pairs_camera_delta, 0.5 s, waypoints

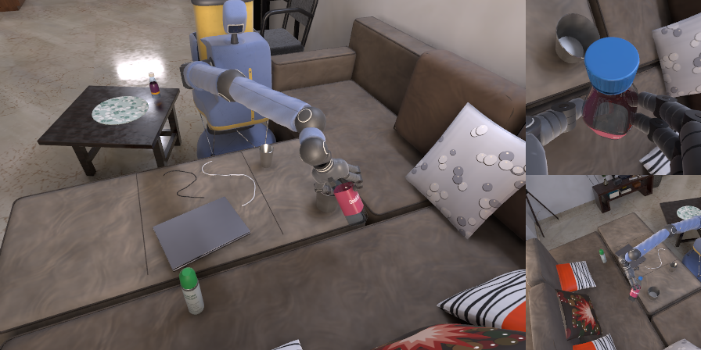R 273 40 1075, 51 40 76, 86 -33 -40, 62, tips 0 -47 177, 15 39 178, -15 36 178. Camera 1018, 1 -73 -68

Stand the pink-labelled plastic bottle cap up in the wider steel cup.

position x=+4 y=-61 z=+45 rotation rx=+23.2 ry=+5.0 rz=+23.6 grip=-15 thumb thumb_x=+0 thumb_y=+10 thumb_z=-1 index index_x=+0 index_y=-8 index_z=-1 middle middle_x=+0 middle_y=-7 middle_z=-1
